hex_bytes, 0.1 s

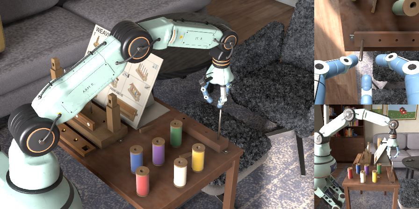R 212 1015 1454, -1 100 0, -23 0 97, 33, tips 0 -24 146, 21 13 147, -22 13 146. Base. Camera 1229, 0 58 82, 100 0 0

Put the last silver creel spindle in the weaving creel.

7E17F8863800800800C40800800800800800800800800800800800800
